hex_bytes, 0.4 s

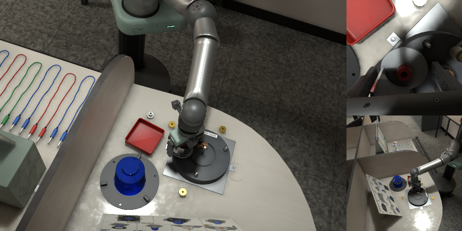R 166 1102 550, 0 100 0, 84 0 54, 95. Base. Camera 1169, 10 85 52, 99 -12 0

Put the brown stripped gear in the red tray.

80180E5FB7FE7FF84E23B800800800
